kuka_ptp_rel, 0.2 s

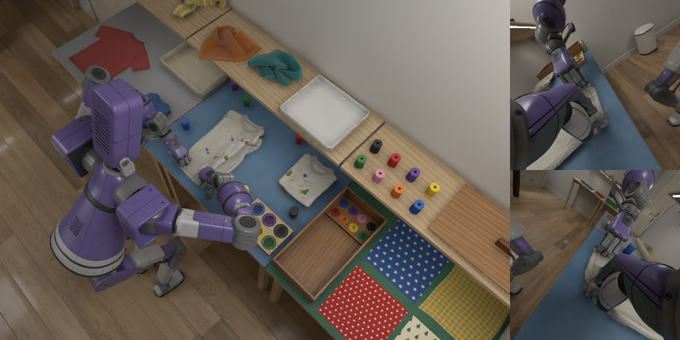R joints 115 57 -114 122 89 -29 -31, 378 -85 734, 0 6 -100, 7 100 6, 1, tips 17 45 120, 21 60 124, 5 61 123, -12 62 122. L joints 120 56 -121 125 85 -25 -24, 364 80 735, 0 -6 -100, -7 100 -6, 2, tips 17 -44 120, 21 -59 124, 4 -62 123, -13 -62 122. Torso joints 320. Base. Camera -35 -779 2353, 33 33 -88, 71 -70 1

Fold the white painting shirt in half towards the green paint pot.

R: PTP_REL {A1 0.01, A2 -0.30, A3 0.05, A4 0.06, A5 -0.47, A6 0.01, A7 0.70}
R: GRIP(0.0)
R: SET_thumb({thumb_x -0.1, thumb_y 2.7, thumb_z -0.2})
R: SET_index({index_x 0.2, index_y -2.8, index_z -0.5})
R: SET_middle({middle_x 0.0, middle_y -1.3, middle_z 0.1})
R: SET_ring({ring_x 0.0, ring_y -1.9, ring_z -0.4})
L: PTP_REL {A1 -0.10, A2 -0.22, A3 0.07, A4 0.03, A5 -0.49, A6 0.03, A7 0.59}
L: GRIP(0.1)
L: SET_thumb({thumb_x -0.1, thumb_y -2.7, thumb_z -1.0})
L: SET_index({index_x -0.3, index_y 1.2, index_z -0.1})
L: SET_middle({middle_x 0.0, middle_y 1.6, middle_z -0.6})
L: SET_ring({ring_x 0.0, ring_y 1.2, ring_z 0.0})
